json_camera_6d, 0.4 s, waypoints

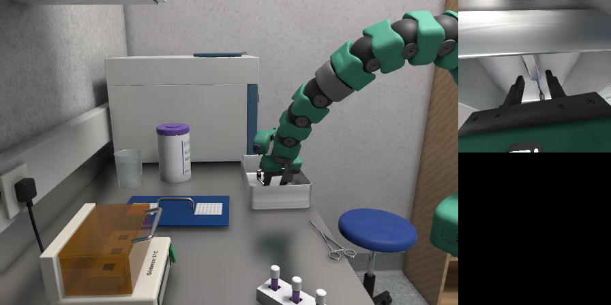R 139 106 1061, -11 73 67, -96 9 -25, 44. Camera 438, -1 -96 -29
{"arm": {"position": [0.139, 0.106, 1.061], "rotation": [0.244, 0.675, -0.696, -0.963, 0.085, -0.254], "gripper": 0.044}}

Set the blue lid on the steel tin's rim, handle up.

{"arm": {"position": [0.111, 0.045, 1.032], "rotation": [0.356, 0.668, -0.653, -0.917, 0.117, -0.381], "gripper": 0.044}}
